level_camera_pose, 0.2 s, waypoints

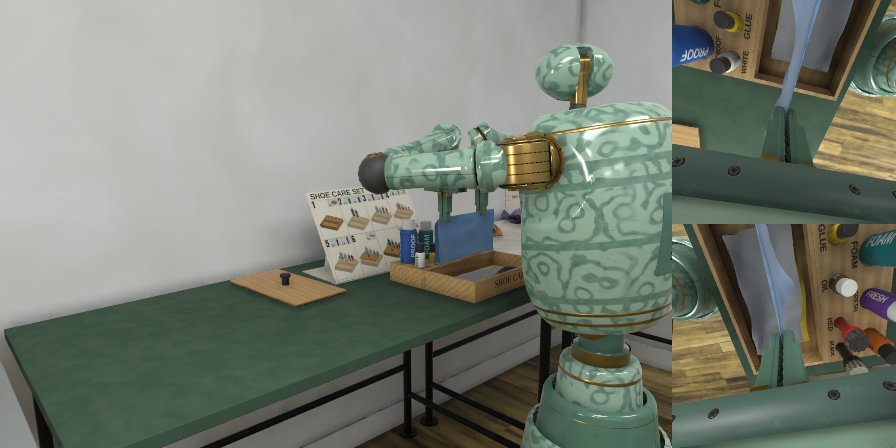R 412 254 1537, 0 100 0, -65 0 76, 2. L 287 253 1437, 0 100 0, 65 1 -76, 2. Base. Camera 466, -1 18 98, 100 3 0
R603563634500600500435500576002 L572563609500600500565501424002 B500500500

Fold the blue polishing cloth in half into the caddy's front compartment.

R603563634500600500435500576000 L572563609500600500564500424000 B493475496
